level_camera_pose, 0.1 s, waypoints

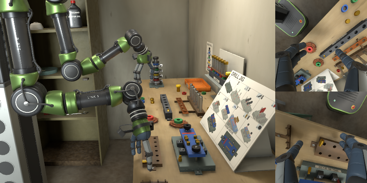R -3 492 807, 1 100 0, -39 0 92, 101, tips 0 -60 148, 12 58 149, -12 58 149. L 28 330 1336, 0 100 0, 75 0 66, 78, tips 0 48 146, 12 -47 147, -12 -47 147. Base. Camera 531, -1 29 96, 100 4 0
R499623452501600500461500592101t500500500i500500500m500500500 L507582584500600500575500566078t500500500i500500500m500500500 B500500500

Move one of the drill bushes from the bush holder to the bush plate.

R499623452501600500461500592126t500484498i500516498m500516498 Lt500499500
